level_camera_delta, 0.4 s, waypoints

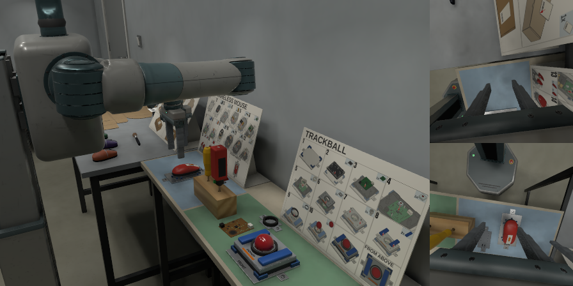R -162 520 1281, 0 100 0, -45 0 89, 90. L -179 585 1510, 0 100 0, 89 0 45, 60. Base. Camera 656, -1 36 93, 100 3 0

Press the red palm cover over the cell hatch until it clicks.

R498495495499500500500 L500500500 B500500500
